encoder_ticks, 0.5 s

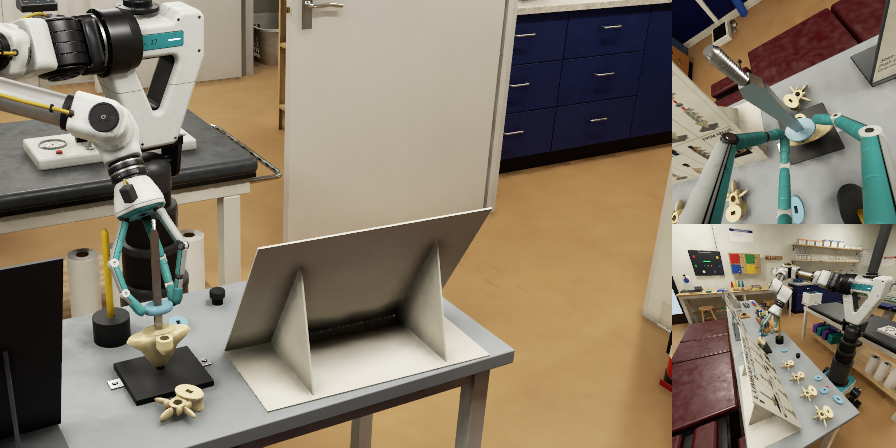R joints 118 66 -122 118 -117 56 33, 585 -272 133, 58 2 -82, -72 -47 -52, 32, tips 0 -6 200, 47 28 200, -4 4 199. Torso joints 316. Base. Camera 1762 -908 849, -71 58 -40, 62 78 4
3395,2801,655,3393,718,2681,2424,32,0,-6,200,47,28,200,-4,4,199,316,0,0,2048

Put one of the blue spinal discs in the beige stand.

3346,2792,653,3386,665,2655,2459,16,0,-6,199,41,25,200,3,4,197,316,0,0,2048
